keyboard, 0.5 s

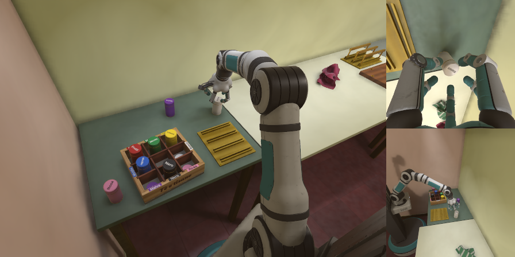R 124 643 871, -6 93 36, 48 -29 83, 60, tips 0 -38 147, 36 -12 146, 22 31 146, -23 31 146, -36 -12 147. Base. Camera 786, 1 71 70, 100 -1 0

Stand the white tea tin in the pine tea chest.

> d13 f15 w26 e1
